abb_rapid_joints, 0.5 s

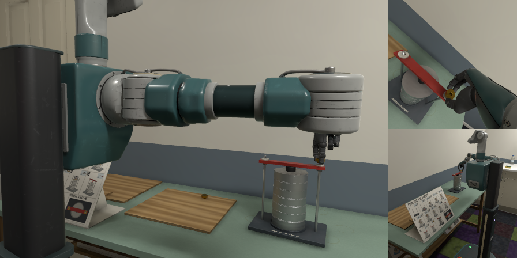R joints 88 83 -84 89 96 -58 -11, 541 -449 252, 1 1 -100, 97 25 1, 18, tips 14 28 125, 24 61 125, 6 61 125, -10 43 56, -22 41 51. Torso joints 720. Base. Camera -368 -553 416, 84 53 -10, 53 -85 2
MoveAbsJ [88.1,82.9,-83.6,88.5,96.3,-57.5,-10.6], vmax, fine, tool0;
g_MoveTo 18.0;
Set_thumb [14.1,28.3,124.5];
Set_index [23.6,61.5,125.4];
Set_middle [5.6,61.1,125.2];
Set_ring [-9.9,43.1,55.9];
Set_little [-21.6,41.5,51.0];
Set_torso [720.5];
Set_base [0.0,0.0,0.0];

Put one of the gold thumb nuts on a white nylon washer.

MoveAbsJ [87.3,79.5,-82.9,101.3,58.0,-75.8,63.8], vmax, fine, tool0;
g_MoveTo 3.0;
Set_thumb [15.1,42.7,120.4];
Set_index [21.7,51.8,121.5];
Set_middle [6.3,54.4,122.3];
Set_ring [-10.1,43.4,55.7];
Set_little [-21.2,41.5,51.0];
Set_base [0.0,0.1,0.0];
